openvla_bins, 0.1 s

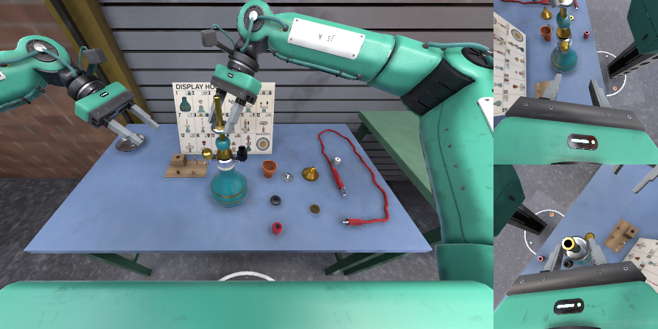R -65 -101 408, -41 85 33, -71 -52 47, 51. L -260 -82 424, 68 61 40, -26 72 -64, 56. Base. Head 0 48. Camera 543, 0 -67 -75

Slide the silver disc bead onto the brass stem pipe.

128 132 133 128 128 128 95 128 128 128 128 128 128 129 128 128 128 128 128
